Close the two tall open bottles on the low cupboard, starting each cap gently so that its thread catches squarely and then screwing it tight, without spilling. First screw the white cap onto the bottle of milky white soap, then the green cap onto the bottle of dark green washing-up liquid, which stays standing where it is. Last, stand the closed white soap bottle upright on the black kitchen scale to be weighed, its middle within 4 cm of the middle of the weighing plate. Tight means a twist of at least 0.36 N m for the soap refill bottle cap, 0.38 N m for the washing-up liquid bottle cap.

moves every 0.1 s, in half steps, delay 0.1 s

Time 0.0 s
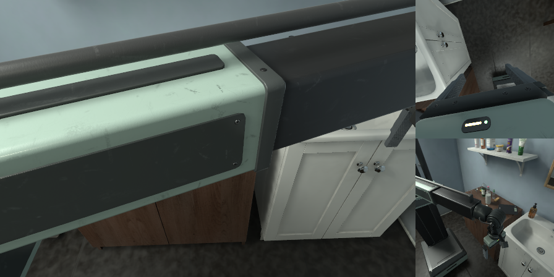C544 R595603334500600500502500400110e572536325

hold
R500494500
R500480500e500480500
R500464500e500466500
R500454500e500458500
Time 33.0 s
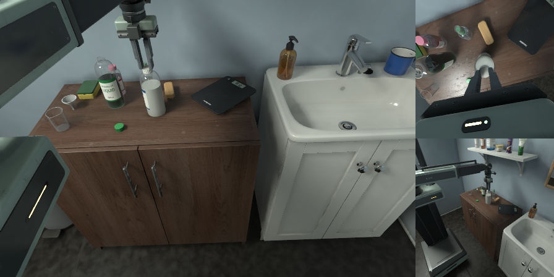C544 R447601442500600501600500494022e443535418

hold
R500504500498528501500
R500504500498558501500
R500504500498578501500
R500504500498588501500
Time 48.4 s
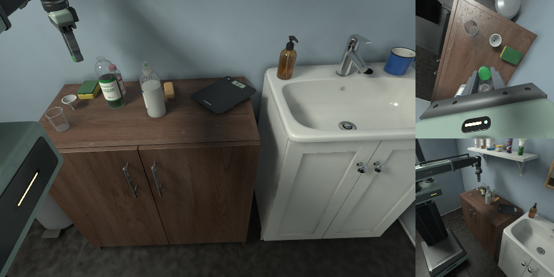C544 R390595450500600500439500579031e394528426

R559500525500508500500
R550500522500508500500
R534500515
R520500510502504499500
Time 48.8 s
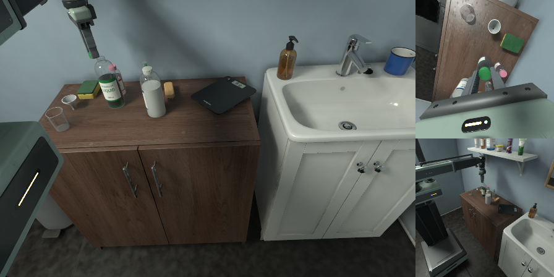C544 R402595456499600500444500583031e405528431

hold
hold
hold
hold
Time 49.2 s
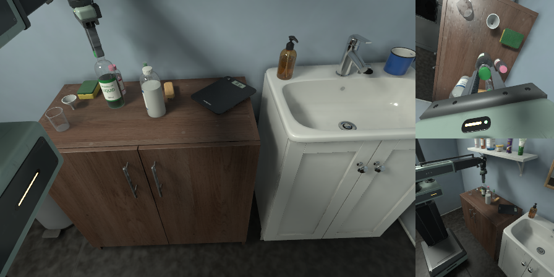C544 R405595457500600500446500584031e407528432

hold
hold
hold
R502500499
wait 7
R501500502
hold
R500500500
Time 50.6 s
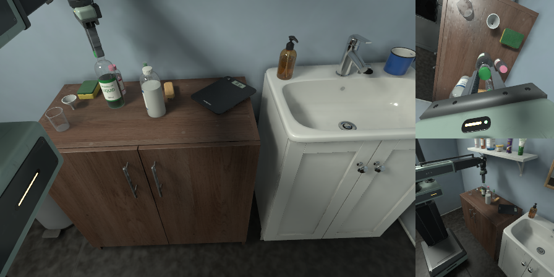C544 R405595457500600500446500584031e407528432

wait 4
R500502500
R500504500
R500504500
R500506500
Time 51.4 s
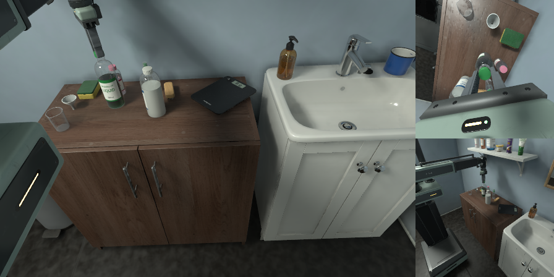C544 R405595457500600500446500584031e407528432

R500508500
R500508500
R500508500
R500508500
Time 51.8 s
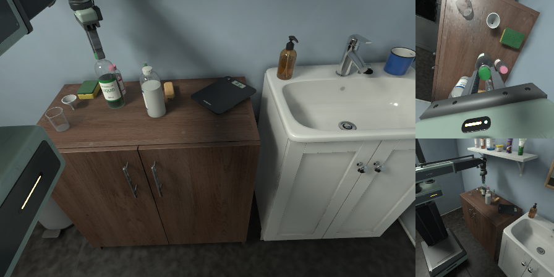C544 R405597457500600500446500584031e407530432

R500508500
R500508500
R500508500
R500506500
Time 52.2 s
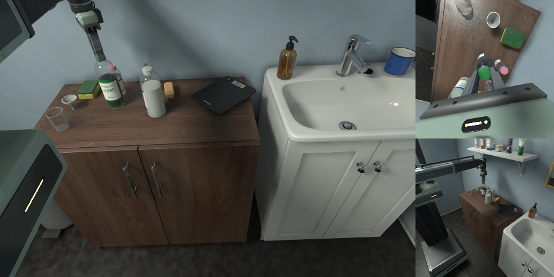C544 R405599457500600500446500584031e407532432

R500500500
hold
hold
hold
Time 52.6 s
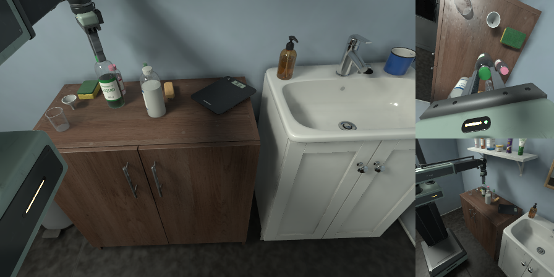C544 R405599457500600500446500584031e407532432

hold
R500500500500510500500
R500500500500522500500
R500500500500540500500
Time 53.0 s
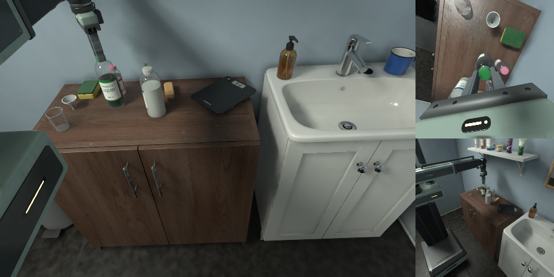C544 R405599457500600500448500586031e407532432

R500500500500556500500
R500500500500562500500
R500500500501560502500
R500500500501538502500
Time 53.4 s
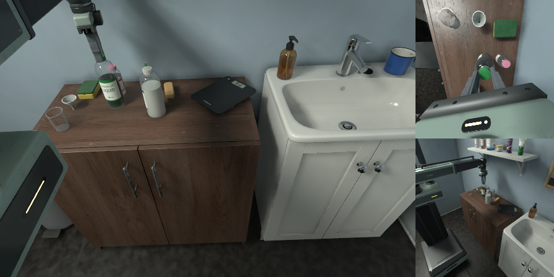C544 R405599457500600500489500599031e407532432

hold
hold
hold
R500502500
R500504500
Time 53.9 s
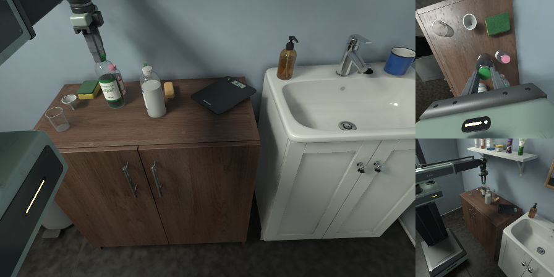C544 R405599457500600500500500600031e407532432

hold
hold
R498504501498530501500
R498504501498562501500
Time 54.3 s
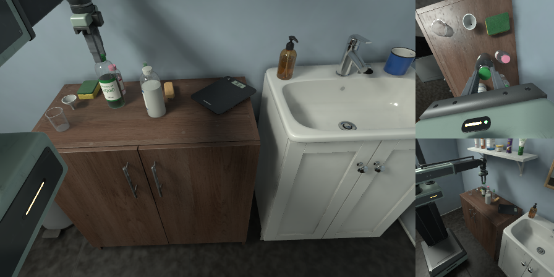C544 R405599457500600501500499600031e407533432

R498504501498582501500
R500504500498594501500
R499504498498600501500
R497504500498602501500
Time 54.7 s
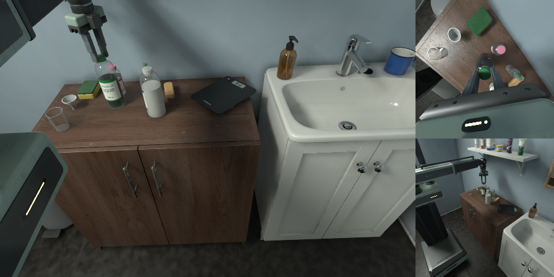C544 R405599457500600501555499584031e407533432

R497504500498600501500
R498502501498600501500
R498502501500600503500
R499502498500600503500
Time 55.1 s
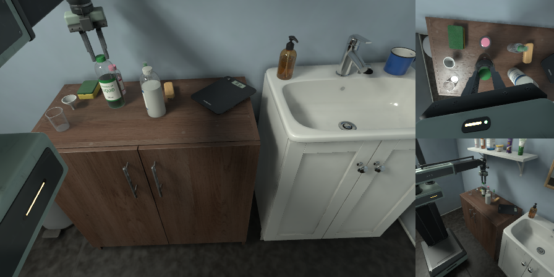C544 R405600457501600501597499522031e407533432

R497502500500600503500
R497502500498600504500
R497502500498600504500
R497502500500600503500
